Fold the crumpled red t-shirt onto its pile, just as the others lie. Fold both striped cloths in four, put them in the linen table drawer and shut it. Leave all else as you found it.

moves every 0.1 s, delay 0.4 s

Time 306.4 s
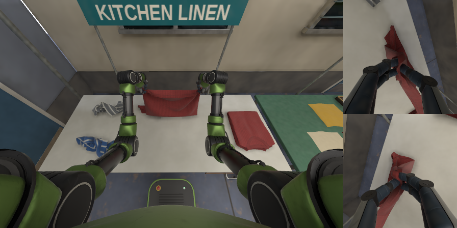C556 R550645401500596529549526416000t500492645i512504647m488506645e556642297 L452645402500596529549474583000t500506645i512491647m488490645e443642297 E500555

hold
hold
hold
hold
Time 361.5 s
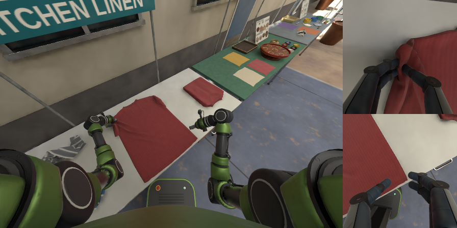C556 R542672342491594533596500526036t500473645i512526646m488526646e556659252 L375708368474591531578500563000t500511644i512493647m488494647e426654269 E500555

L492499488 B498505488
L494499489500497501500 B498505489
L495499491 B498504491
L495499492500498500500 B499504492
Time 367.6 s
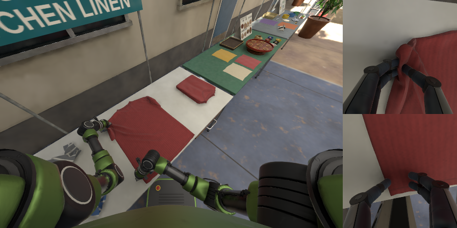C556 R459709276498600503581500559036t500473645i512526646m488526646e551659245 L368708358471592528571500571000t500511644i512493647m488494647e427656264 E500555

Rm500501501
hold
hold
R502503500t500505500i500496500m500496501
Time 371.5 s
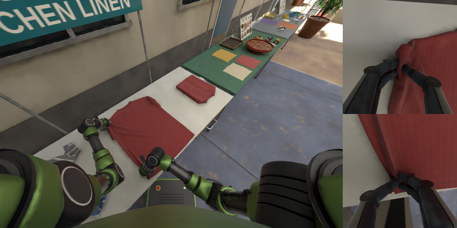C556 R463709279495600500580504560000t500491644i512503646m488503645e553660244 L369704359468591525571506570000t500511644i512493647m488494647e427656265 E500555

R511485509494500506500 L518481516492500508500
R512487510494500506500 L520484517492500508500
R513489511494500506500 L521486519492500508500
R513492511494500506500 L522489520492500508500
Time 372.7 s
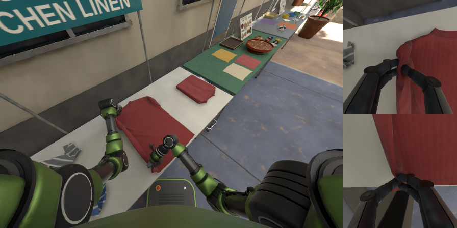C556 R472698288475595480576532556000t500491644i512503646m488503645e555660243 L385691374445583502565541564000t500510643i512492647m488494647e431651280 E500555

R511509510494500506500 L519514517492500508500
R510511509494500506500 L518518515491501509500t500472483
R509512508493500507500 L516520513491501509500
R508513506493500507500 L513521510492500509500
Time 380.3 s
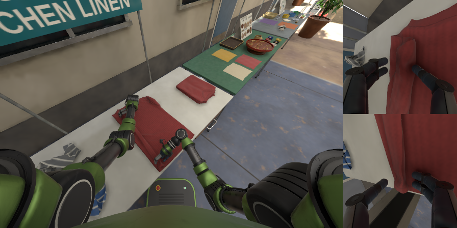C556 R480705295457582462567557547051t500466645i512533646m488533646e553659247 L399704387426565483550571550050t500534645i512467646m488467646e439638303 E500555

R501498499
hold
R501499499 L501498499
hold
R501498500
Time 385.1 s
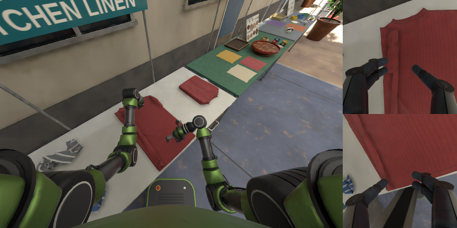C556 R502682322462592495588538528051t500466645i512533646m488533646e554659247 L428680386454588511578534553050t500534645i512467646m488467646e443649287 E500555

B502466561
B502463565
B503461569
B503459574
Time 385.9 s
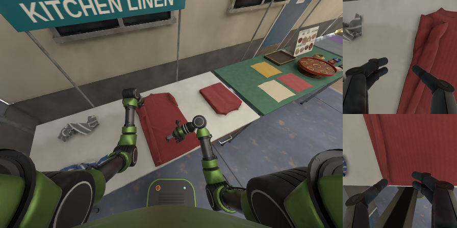C556 R502682322461592495588538528051t500466645i512533646m488533646e554660248 L428680386454588511578534553050t500534645i512467646m488467646e443649288 E500555

B504452585
B504452586
B504452586
B504453586
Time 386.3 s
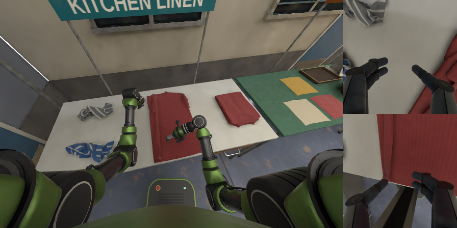C556 R501682322461592495588538528051t500466645i512533646m488533646e554659248 L428680386454588511578534553050t500534645i512467646m488467646e443649288 E500555

B504453585
B504453583
B504455581
B504456579
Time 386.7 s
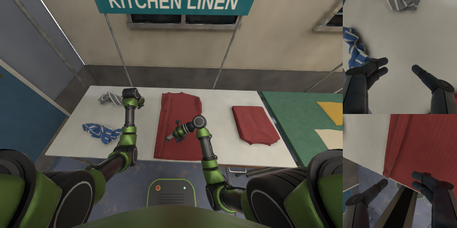C556 R501682322461592495588539528051t500466645i512533646m488533646e553659248 L427680386454588511578534553050t500534645i512467646m488467646e442649288 E500555

B503458576
B503460572
B502463568
B502465563
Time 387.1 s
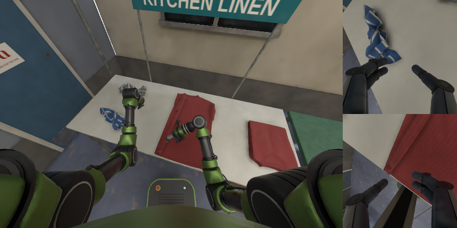C556 R501682322461592495588539528051t500466645i512533646m488533646e553659248 L427680386454588511578534553050t500534645i512467646m488467646e442649288 E500555

B502467558
B502470553
B501474548
B501477542
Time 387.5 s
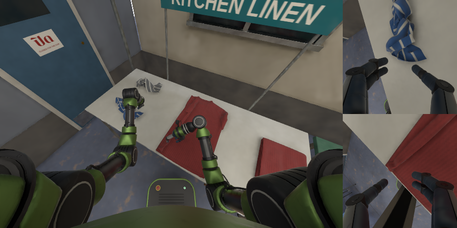C556 R501682322461592495588539528051t500466645i512533646m488533646e553659247 L427680386454588511578534553050t500534645i512467646m488467646e442649287 E500555

B501480535
B501484529
B500488522
B500491515
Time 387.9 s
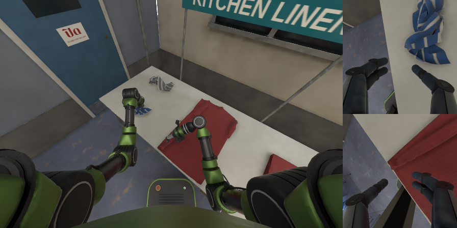C556 R501682322461592495588539528051t500466645i512533646m488533646e553659247 L427680386454588511578534553050t500534645i512467646m488467646e442649287 E500555

B500495508
hold
hold
hold
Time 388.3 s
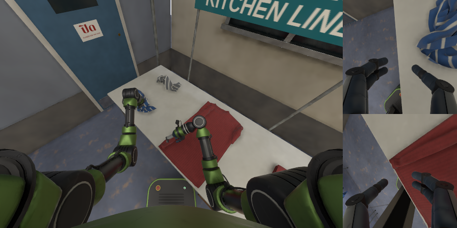C556 R501682322461592495588539528051t500466645i512533646m488533646e553659247 L427680386454588511578534553050t500534645i512467646m488467646e442649287 E500555

R504499500501501499500 L504499495500501499500t500495500i500504500m500505500
R509498500501503499500 L509498489500503499500
R518496501502506498500 L518498480499506498500t500495500i500504500m500505500
R526495502504509497500 L525498471499509497500t500496500i500504500m500504500
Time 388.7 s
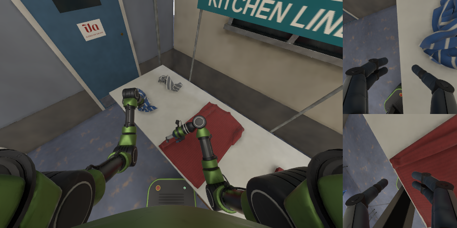C556 R501682322461592495588539528051t500466645i512533646m488533646e553660247 L427680386454588511578534553050t500534645i512467646m488467646e442649287 E500555

R534494503505512496500 L533498462498512495500i500502500m500502500
R540493504506514494500 L539498455498514494500t500490498i500507499m500508499
R543492504506515494500 L543498451497515493500t500498500i500501500m500502500
R545492504506516493500 L544498449497516493500t500502501i500501501m500499501
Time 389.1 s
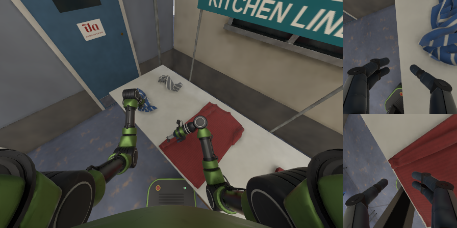C556 R504682322462593496589537526051t500466645i512533646m488533646e554660246 L430680383455589512580533551042t500530645i512470646m488471646e443650285 E500555

R545492504506516494500 L545498449497516493500i500499501m500497501
R546492505507516493500 L545497449497516493500m500498500
R545492505507516493500 L545497449497516493500t500501500
R545492505507516493500 L544497449497516493500
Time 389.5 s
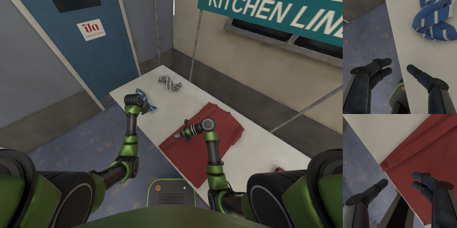C556 R515680324467594507594532515051t500466645i512533646m488533646e555660241 L441679371462591516588529538030t500523644i512475646m488477646e445654274 E500555

R545492505506516493500 L544498449497516493500
R545492505506516494500 L545498449497516493500
R545492505506516493500 L545498449497516493500
R545492505507516493500 L545498449497516493500
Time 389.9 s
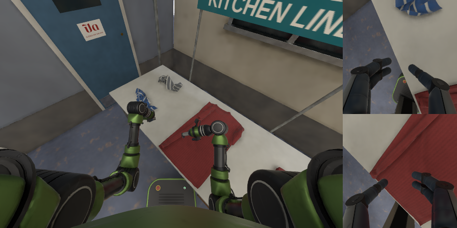C556 R530678326475595518597525500051t500466645i512533646m488533646e554659235 L456678355472594520595523521036t500527646i512474647m488474647e446658262 E500555

R546492505507516493500 L544498449497516493500
R546493505506516493500 L544499449497516493500
R547496506505516494500 L544501449497516494500
R548499506504515494500 L545504450497515495500
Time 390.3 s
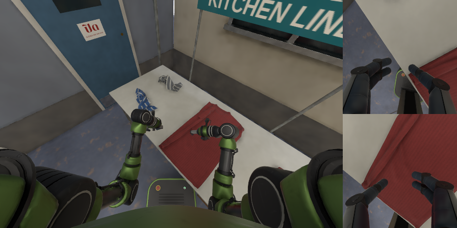C556 R544675328486595528597519485051t500466645i512533646m488533646e552659232 L470678340483596521598517504036t500527646i512474647m488474646e446659252 E500555

R550504507503514494500 L545507450497514496500
R552507507503514494500 L545509450496514497500
R554509507502513494500 L544511450496514498500
R554511506501513494500 L544512450496514498500
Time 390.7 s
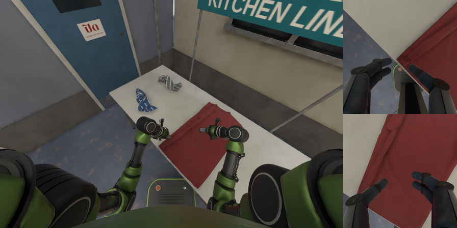C555 R559673331498593536594514469051t500466645i512533646m488533646e550659231 L484678324493598520598510486036t500527646i512474647m488474646e444660243 E500555

R555511507501513494500 L544513451496513499500
R555511507501513495500 L545513451496513499500
R554511507501513495500 L545513451496513499500
R554511507501512495500 L545513450496513498500
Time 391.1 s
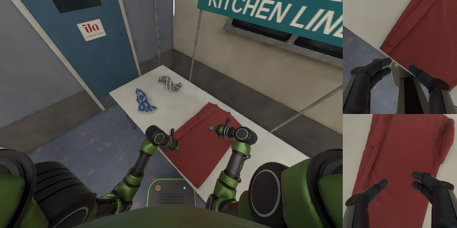C555 R576675333509592538589510456051t500466645i512533646m488533646e549659234 L499680308499598518595507471036t500527646i512474647m488474646e440659237 E500555

R554511507501512494500 L545514450496513498500
R554511507501512494500 L544513451496513498500
R550510506500512495500 L541512455496512499500
R544509506501511496500 L536511460497511499500
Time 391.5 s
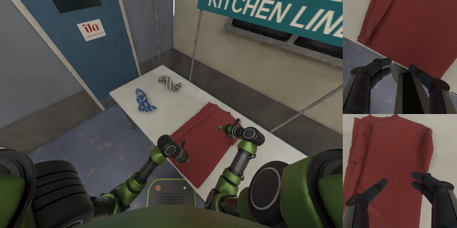C555 R593679336519591537582506444051t500466645i512533646m488533646e551659239 L513684293501599514590505457036t500527646i512474647m488474646e438659238 E500555

R534507504500508496500 L528508468497508499500
R524505503501506497500 L520506477498506499500
R513502501 L511503486
R506500500
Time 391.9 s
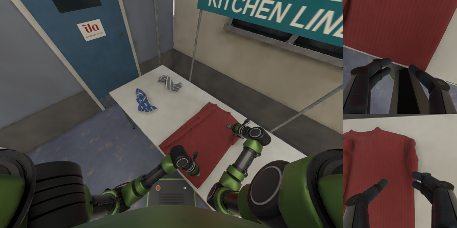C555 R610683338528589535575502433051t500466645i512533646m488533646e555660244 L527688278504599510583502445036t500527646i512474647m488474646e439659241 E500555

hold
L500500498
hold
hold
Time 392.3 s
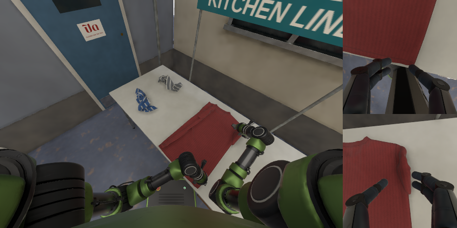C556 R620685340533588533569500428051t500466645i512533646m488533646e557659247 L534691269505600507579501438036t500527646i512474647m488474646e442660243 E500555

hold
hold
R498498499
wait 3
R501503501499500500500t500495500i500505500m500505500 L501502499
R504508503499500501500 L502507499499500500500
R509517507498500502500 L505514499498500501500
R513524510498500503500 L507521499498500502500
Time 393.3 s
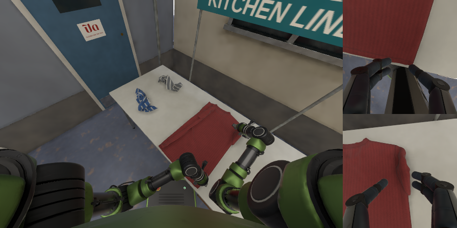C555 R620685340534588533569500428051t500466645i512533646m488533646e558659247 L535691269505600507578500438036t500527646i512474647m488474646e442660243 E500555

R516530512497500503500 L509525499498500502500
R517531512497500503500 L510526499498500502500
R514526510 L508522499498500501500
R510519507 L506517499498500501500
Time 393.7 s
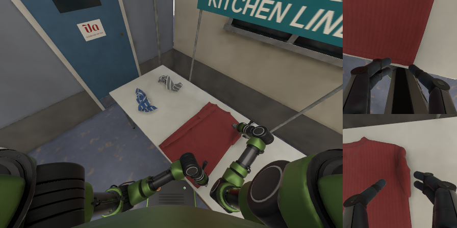C555 R622688341533589531569500428060t500461645i512538646m488538646e559659249 L536694269505600506578500438036t500527646i512474647m488474646e443660243 E500555

R505510504499500501500 L503510499
hold
R500501500
hold
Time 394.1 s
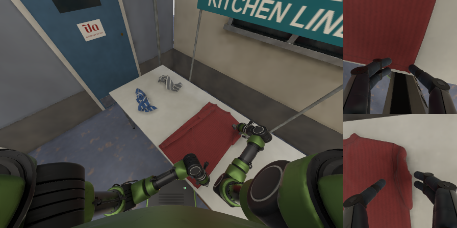C556 R627698345530591528569500428060t500461645i512538646m488538646e563659253 L539702268502600503578500438036t500527646i512474647m488474646e445660244 E500555

hold
hold
R500502500 L499501499
R501505501 L499504499
R502510502 L499508499
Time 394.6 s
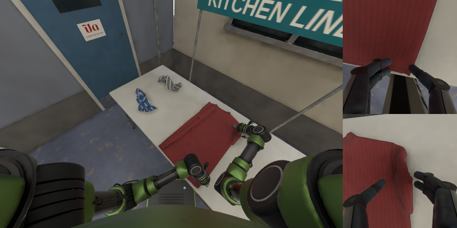C556 R628700346529592528569500427060t500461645i512538646m488538646e565658255 L539703268502600502578500438036t500527646i512474647m488474646e446660244 E500555

R502513502 L499511499
R502516502 L499513499
R501516501 L499514499
R500514501 L499513499
R499512500 L499512499
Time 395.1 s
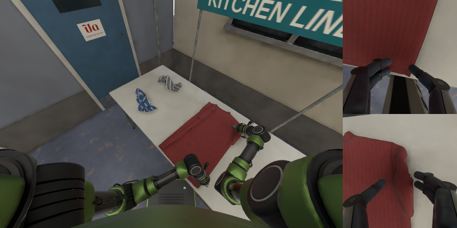C556 R629702346529592528569500427060t500461645i512538646m488538646e565658255 L540705268502600502578500438036t500527646i512474647m488474646e446660244 E500555

R499509500 L499509499
R499506499 L499506499
hold
hold
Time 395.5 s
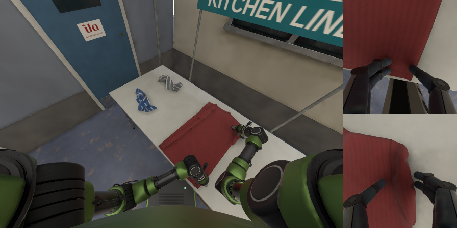C556 R629707347529592528569500428060t500461645i512538646m488538646e566658256 L539709268502600502578500438036t500527646i512474647m488474646e445660244 E500555

R500500499
hold
hold
Lm500500501
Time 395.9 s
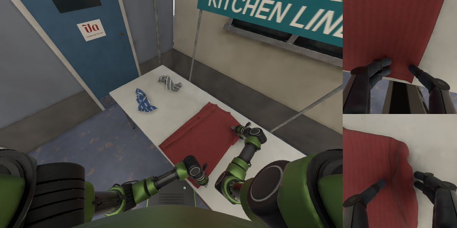C555 R629709347529591528569500428060t500461645i512538646m488538646e566658256 L540711268502600502578500438036t500527645i512474647m488474646e445660244 E500555

Rt500504500i500496500m500496500 Lt500496500i500504500m500503501
Rt500505500i500495500m500495500 L498502500t500495500i500505500m500504500
Rt500505500m500495500 L497502501t500495500i500505500m500505500
Rt500505500i500495500m500495500 L496502501t500495500i500505500m500505500
Rt500505500i500495500m500495500 L496502501t500495500i500505500m500505500
Rt500505500i500495500m500495500 L495502501t500495500i500505500m500504500
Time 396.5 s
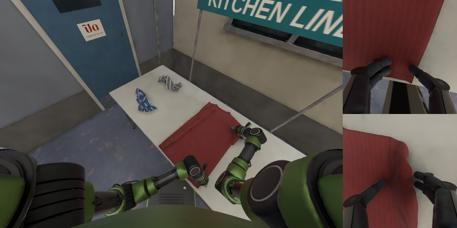C555 R630709347529591528569500427059t500462645i512537646m488537646e566658256 L540711268502600502578500438035t500526645i512475647m488474647e445660244 E500555

Rt500505500i500495500m500495500 L495502502t500495500i500505500m500504500
Rt500505500i500495500m500495500 L495502502t500495500i500505500m500504500
Rt500505500i500495500m500495500 L495502501t500495500i500505500m500504500
Rt500505500i500496500m500495500 L495502501t500495500i500505500m500504501
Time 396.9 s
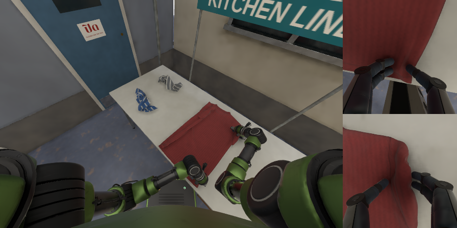C555 R629709347529592528569500427046t500468645i512531646m488531647e566658256 L539711269502600502578500438023t500520645i512480647m488480646e445660244 E500555

Rt500505500i500495500m500495500 L495502501t500496500i500505500m500504501
Rt500505500i500496500m500495500 L495502502t500496500i500505500m500504500
Rt500505500i500496500m500495500 L495502502t500496500i500505500m500505500
Rt500505500i500496500m500495500 L495502502t500495500i500506500m500505500
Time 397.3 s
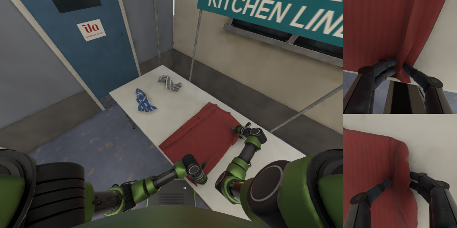C555 R629709347529592528569500427034t500474645i512526646m488525647e566658256 L538711270502600502578500438013t500515645i512485647m488485646e444660244 E500555

Rt500505500i500496500m500495500 L495503502t500495500i500506500
Rt500505500i500496500m500495500 L496503501t500500499i500506500m500505500
Rt500505500i500495500m500495500 Lt500500499i500507499m500506500
Rt500505500m500495500 Li500507499
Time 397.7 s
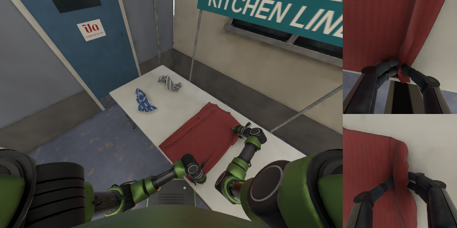C555 R629709347529592528569500427023t500480645i512521646m488520647e566658256 L537711270502600502578500438004t500511645i512490647m488489646e444660244 E500555

Rt500505500i500495500m500494500 Li500502499m500507500
Rt500505500i500495500m500494500 Lt500492497i500507497m500506497
Rt500506500i500495500m500493499 Lt500479490i500517491m500515492
Rt500506500i500495500m500492499 Lt500469481i500526485m500523486
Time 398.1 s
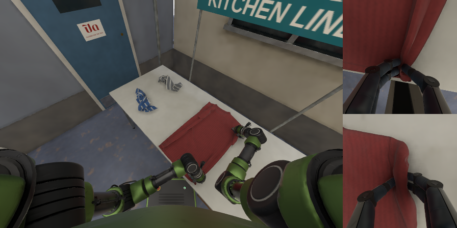C555 R629709347529591528569500427013t500486646i512516646m488515647e566658256 L536711271503600502578499438001t500512646i512494648m488493647e444660244 E500555

Rt500507499i500495500m500492499 Lt500467479i500528483m500525485
Rt500502499i500494500m500492499 Lm500524485
Ri500493499m500497498
Ri500492499
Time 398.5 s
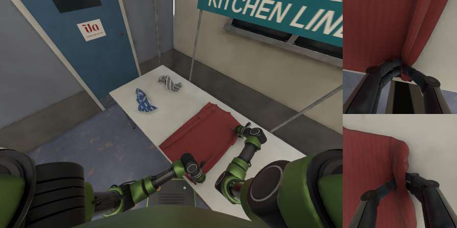C555 R630709347529592528569500428004t500490646i512511647m488511648e566658256 L536711271502600502578500438000t500512646i512495647m488496647e444660243 E500555

Rt500505498i500497499m500494498
Rt500517492i500489494m500485494
Rt500528484i500480489m500476489
Rt500535476i500474484m500470483
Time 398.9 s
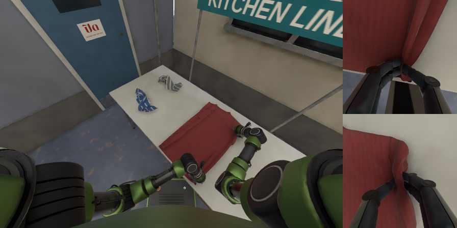C555 R630709347529591528569500427002t500489647i512508648m488509649e566658256 L536711271503600502578499438000t500511645i512495647m488497646e444660243 E500555

hold
hold
Rt500533478
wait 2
R499496500500500499500 L498501499500500500500
R498493500499500498500 L497498500499500499500
R497488502497500497500 L497494500498500498500
R495483503495500495500 L496489501496500497500
R493477506494500494500 L495485503495500495500
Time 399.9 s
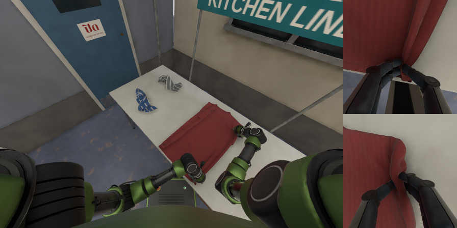C555 R629709347529592528569500428000t500491646i512505646m488507647e566658256 L536711271503600502578499438000t500511645i512495647m488497646e444660243 E500555

R491475508493500493500 L494483505494500494500i500527484
R489474510492500492500 L492482506494500494500
R486475512492500492500 L491483507494500494500
R484477515492500492500 L489485509494500494500
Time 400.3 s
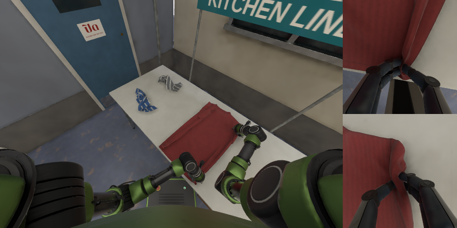C556 R629706348533591524569495428000t500491646i512505646m488507647e566658256 L535709271505600500578496438000t500511645i512495647m488497646e443660243 E500555

R482479517492500492500 L488487511494500494500
R481482519492500492500 L487488512494500494500
R480485519492500492500 L487490512494500494500
R479488521492500492500 L487492512494500494500
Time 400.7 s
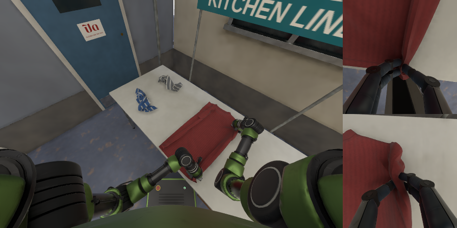C556 R625698351540590517568483429000t500491646i512505646m488507647e565658259 L534703274511599493578487439000t500511645i512495647m488497646e441660242 E500555

R478491521492500493500 L486493513494500494500
R477494522493500493500 L486495513494500494500
R477496522493500493500 L485497514494500494500
R478499522493500493500 L485499514494500495500
